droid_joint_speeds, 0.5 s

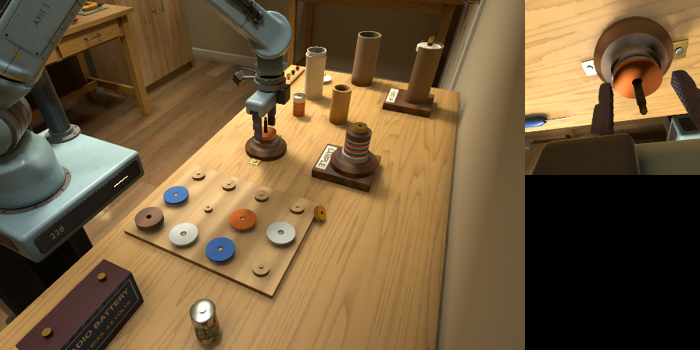R joints -38 39 3 93 -17 55 27, 485 356 64, 0 1 -100, -1 -100 -1, 58. Torso joints 495. Camera 785 -280 473, -35 69 -63, 90 44 -2

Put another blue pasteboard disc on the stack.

[0.12, -0.32, 0.00, 0.29, 0.01, 0.04, -0.13, 0.20, 0.000]
